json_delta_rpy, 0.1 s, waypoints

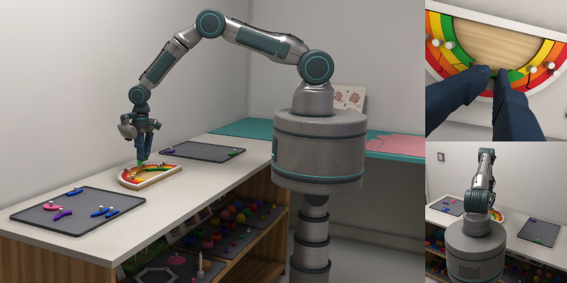R 681 22 847, -1 -1 -100, 42 91 -1, 10. Base. Camera 195 1769 1332, 11 -97 -23, -99 -12 2

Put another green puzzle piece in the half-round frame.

{"arm": {"position": {"x": 1.0, "y": 8.2, "z": -34.0}, "rotation": {"roll": 0.5, "pitch": -0.2, "yaw": -1.7}, "grip": 0.09}, "base": {"forward": 0.0, "left": -0.2, "turn_left": 0.0}}
